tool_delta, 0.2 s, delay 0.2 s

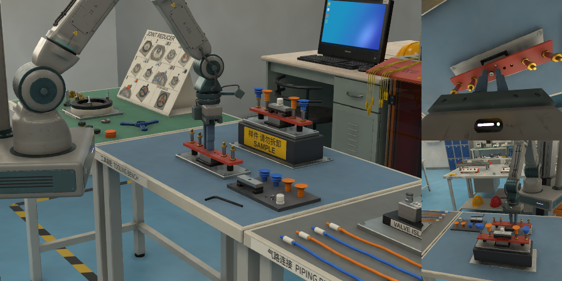R -7 534 1892, 0 100 -1, 28 -1 -96, 18. Base. Camera 591, 0 27 96, 100 0 0

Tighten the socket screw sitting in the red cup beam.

R500500500501500391500 B500500500
